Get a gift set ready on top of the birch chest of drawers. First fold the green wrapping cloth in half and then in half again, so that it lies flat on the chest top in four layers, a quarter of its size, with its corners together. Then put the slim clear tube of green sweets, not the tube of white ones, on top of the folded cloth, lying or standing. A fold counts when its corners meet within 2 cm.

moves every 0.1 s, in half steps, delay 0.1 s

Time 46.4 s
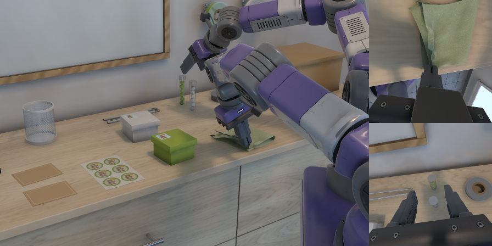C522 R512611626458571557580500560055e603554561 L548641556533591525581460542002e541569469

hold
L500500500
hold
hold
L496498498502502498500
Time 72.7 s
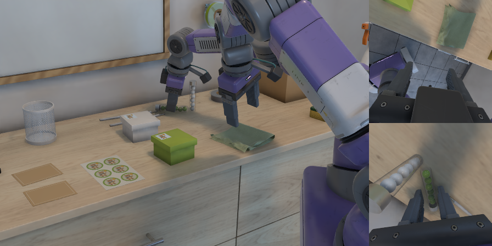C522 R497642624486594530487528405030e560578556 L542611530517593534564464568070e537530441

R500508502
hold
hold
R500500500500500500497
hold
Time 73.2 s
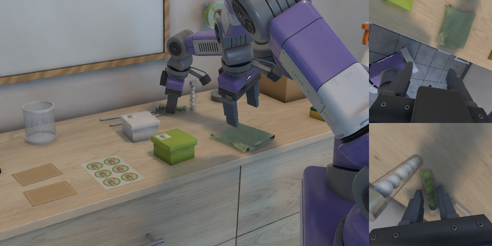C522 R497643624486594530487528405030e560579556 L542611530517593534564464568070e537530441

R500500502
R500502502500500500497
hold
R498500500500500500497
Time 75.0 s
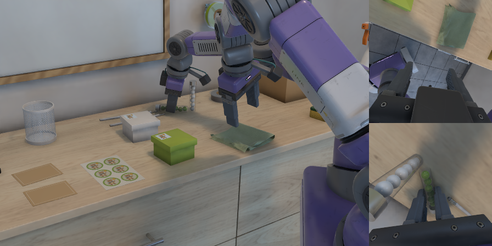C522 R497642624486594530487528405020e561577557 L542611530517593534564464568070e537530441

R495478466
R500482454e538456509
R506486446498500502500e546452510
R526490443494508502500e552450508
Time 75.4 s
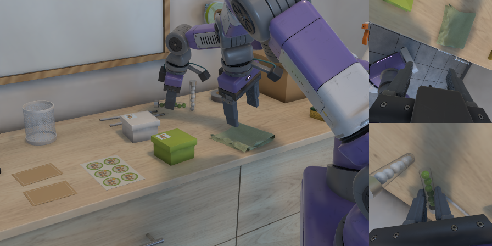C522 R496638615486594530487528405020e568567558 L542611530517593534564464568070e537530441

R546494442490516504500
R558494438490520504500
R566494436488522504500
R570496437488522506500
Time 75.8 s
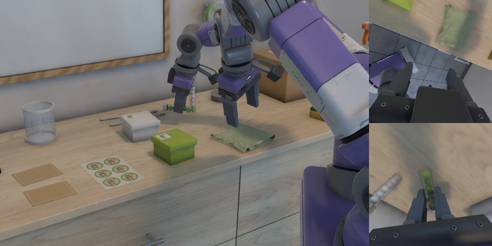C522 R507636602487596526475522406020e581554559 L542611530517593534564464568070e537530441

R574496441488522506500e565446486
R578498447488522504500e563452484
R580500451486522503500
R582498451486524505500
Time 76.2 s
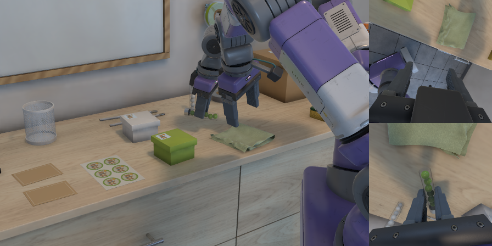C522 R523636590487597520459513410020e595542555 L542611530517593534564464568070e537530441

R580498453488524506500
R574498457488522506500
R565500460488520504500
R551504472492514502500e529478479
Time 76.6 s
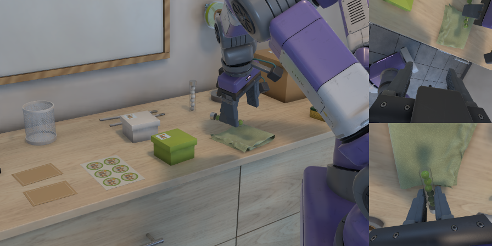C522 R540635580486598513444503417020e604532547 L542611530517593534564464568070e537530441

R533508479494508502500
R521518485
R514524489498502500500
R508528492
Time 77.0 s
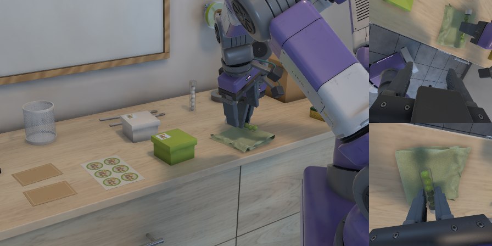C522 R547638576485598511439499421020e607531546 L542611530517593534564464568070e537530441

R506528494
R502516496
R500504498
hold
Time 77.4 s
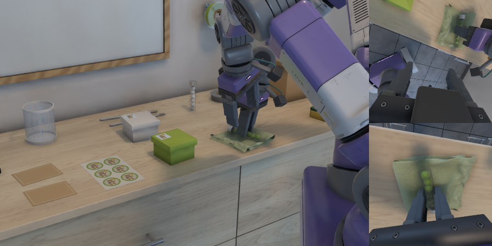C522 R548642575485598510439499421020e606532547 L542611530517593534564464568070e537530440

hold
R502500502502500500516
hold
R500500500500500500500
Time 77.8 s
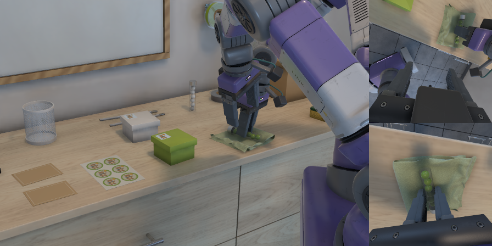C522 R549642575485598511439500421025e606532547 L542611530517593534564464568070e537530441

hold
R500496500
R500480500
R500462498
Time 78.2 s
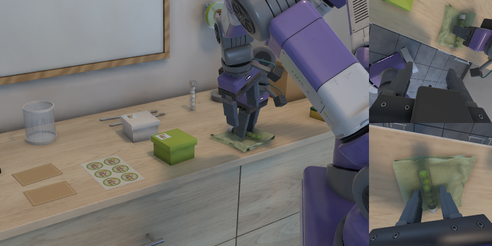C522 R549641575485598511439500421036e606531546 L542611530517593534564464568070e537530441

R506448496
R514440497
R526432493e514450440
R536426487e499438420
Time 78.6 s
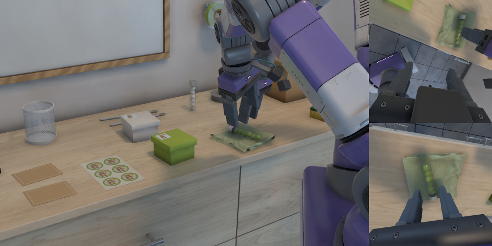C522 R552628574485598511439500421036e609522536 L542611530517593533564464568070e537530441

R536434487e467434407
R530446487e435444406
R526454489e427458411
R520454493
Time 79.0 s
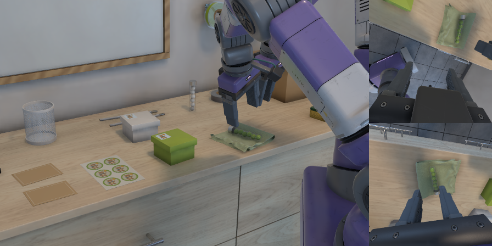C522 R559615571485598511439500421036e597509515 L541611530517593534564464568070e537530441

R522464493
R512476496
hold
hold
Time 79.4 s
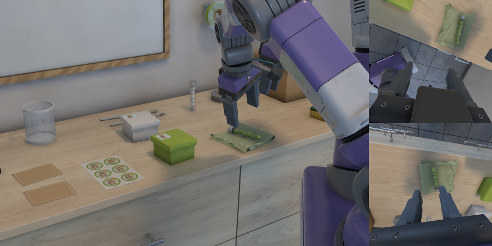C522 R562609570485598511439500421036e593507508 L542611530517593534564464568070e537530441

hold
hold
hold
hold
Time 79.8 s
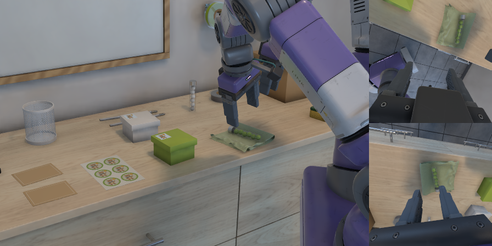C522 R562610570485598511439500421036e593507509 L542611530517593534564464568070e537530441

hold
hold
hold
hold
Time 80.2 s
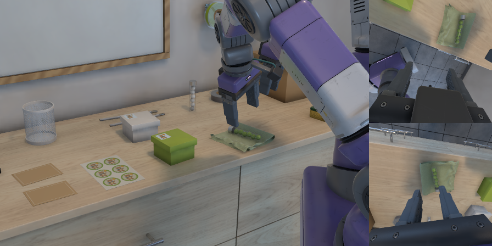C522 R562610570485598511439500421036e593507509 L542611530517593534564464568070e537530441

done
